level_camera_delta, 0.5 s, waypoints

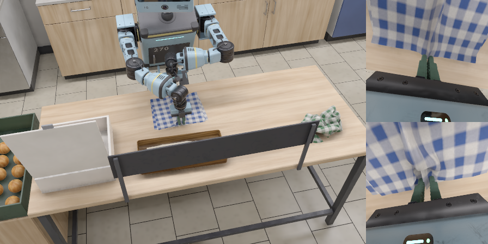R -55 1371 1343, 1 100 -1, 98 -1 19, 14. L -101 1332 1571, 2 100 -7, -98 0 -19, 3. Base. Camera 1386, -2 71 70, 100 3 0

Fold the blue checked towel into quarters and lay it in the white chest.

R499502498500500499493 L500500500500500500502 B500500500
